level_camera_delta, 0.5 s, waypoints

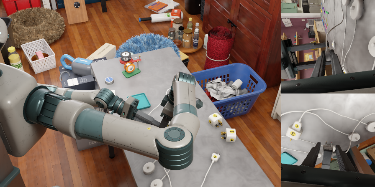R 63 1033 982, -29 96 5, -41 -8 -91, 50. L 48 1033 988, 87 27 -42, -28 96 5, 16. Camera 1151, -2 65 76, 100 2 0

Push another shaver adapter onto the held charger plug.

R520470504499502499500 L500500500500500500484
